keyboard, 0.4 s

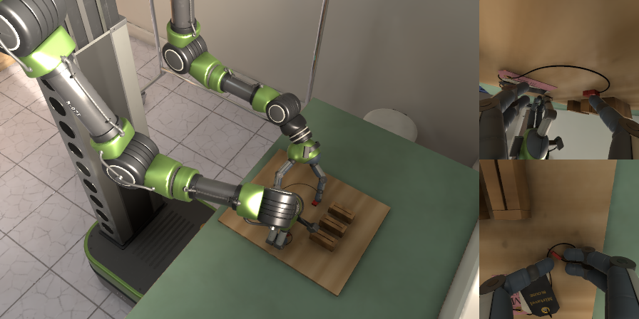R 128 1036 588, 0 100 0, -52 0 -85, 13, tips 0 -15 129, 12 15 131, -12 15 131. L 175 1012 702, -12 66 -74, 99 9 -8, 91, tips 0 55 145, 12 -53 147, -12 -53 147. Base. Camera 1865, 1 78 63, 100 -1 0

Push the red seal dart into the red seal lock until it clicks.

R> w1 x8 thumb 0 4 0 index 0 -5 0 middle 0 -5 0 L> x3 thumb 0 -1 1
